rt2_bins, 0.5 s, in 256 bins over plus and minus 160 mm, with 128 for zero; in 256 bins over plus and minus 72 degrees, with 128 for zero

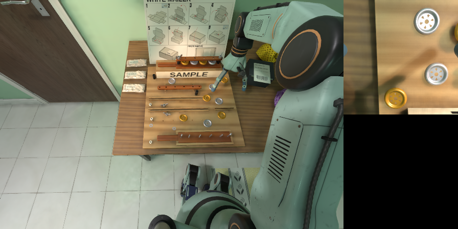R 511 97 61, -22 -7 -97, 19 98 -12, 142, tips 0 -82 147, 71 41 147, -71 41 147. Base. Camera 37 228 615, 39 12 -91, 29 -96 0

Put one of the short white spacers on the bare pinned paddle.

0 137 122 126 128 128 128 0 128 128 128 128 128 128 128 128 128 128 128 128
